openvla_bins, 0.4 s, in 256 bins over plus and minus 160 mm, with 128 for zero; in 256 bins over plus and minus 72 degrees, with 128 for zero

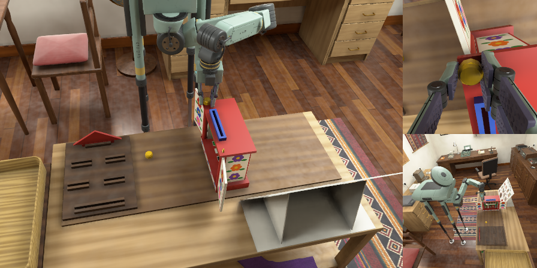R 19 -120 1204, -5 68 73, 100 -1 8, 26. Base. Camera 1782, 5 -68 -74

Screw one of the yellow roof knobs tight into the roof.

129 128 128 127 144 145 77 128 128 128
